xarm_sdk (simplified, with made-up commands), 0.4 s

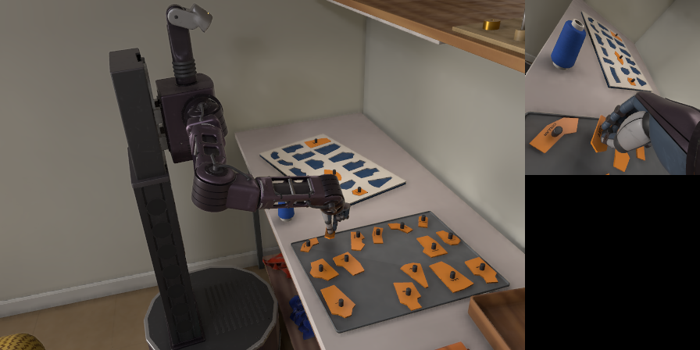R 322 -404 57, 0 0 -100, 61 79 0, 3, tips 13 30 105, 20 45 106, 5 46 106, -8 34 51, -18 33 46. Base. Camera -91 -1298 782, 22 84 -49, 95 -30 -8
arm.set_servo_cartesian([322.0, -404.4, 57.0, -179.8, 0.2, 142.4])
arm.set_gripper_position(32)
arm.move_thumb(12.5, 30.1, 104.6)
arm.move_index(20.3, 45.4, 105.7)
arm.move_middle(5.2, 46.2, 105.9)
arm.move_ring(-8.3, 33.8, 50.6)
arm.move_little(-17.8, 33.2, 45.6)
base.move(0.0, 0.0, 0.0)

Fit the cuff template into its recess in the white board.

arm.set_servo_cartesian([343.7, -319.5, 65.2, -180.2, 0.4, 153.0])
arm.set_gripper_position(0)
arm.move_thumb(13.8, 41.1, 101.0)
arm.move_index(18.8, 39.7, 103.6)
arm.move_middle(4.5, 40.7, 103.0)
arm.move_ring(-8.3, 33.8, 48.6)
arm.move_little(-17.8, 34.2, 43.6)
